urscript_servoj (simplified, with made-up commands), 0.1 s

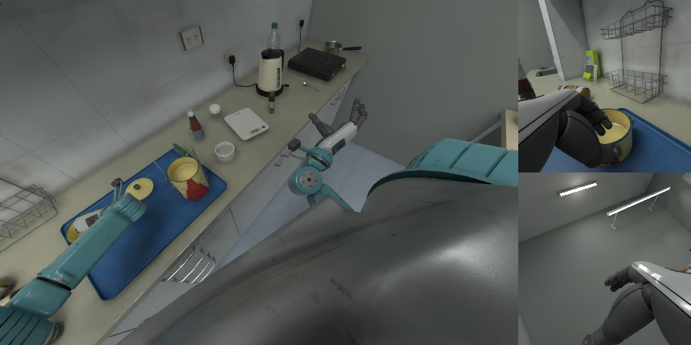R joints -22 14 -4 135 88 79 -34, 310 -436 1202, 81 -58 6, -55 -74 39, 96, tips 15 -12 123, 21 106 124, 4 106 125. L joints 46 21 -71 66 -7 -94 156, 561 298 924, 59 20 -78, 8 -98 -20, 26, tips 16 -26 124, 21 -67 125, 4 -67 125. Torso joints 452. Base. Head -34 56. Camera 88 -40 1497, 47 -31 -83, -56 -83 0
right: servoj([-0.3820, 0.2408, -0.0763, 2.3557, 1.5296, 1.3851, -0.5892])
right: rq_move(0)
right: set_thumb([0.015, -0.012, 0.123])
right: set_index([0.021, 0.106, 0.124])
right: set_middle([0.004, 0.106, 0.125])
left: servoj([0.7949, 0.3645, -1.2394, 1.1597, -0.1152, -1.6348, 2.7152])
left: rq_move(186)
left: set_thumb([0.016, -0.026, 0.124])
left: set_index([0.021, -0.067, 0.125])
left: set_middle([0.004, -0.067, 0.125])
set_torso([0.452])
set_base([0.000, 0.000, 0.0000])
set_head([-0.5938, 0.9742])

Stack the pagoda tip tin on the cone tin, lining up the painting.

right: servoj([-0.3828, 0.2409, -0.0771, 2.3523, 1.5280, 1.3858, -0.5853])
left: servoj([0.7890, 0.3327, -1.2706, 1.0693, -0.1120, -1.5763, 2.7575])
set_torso([0.453])
set_base([0.000, 0.000, 0.0005])
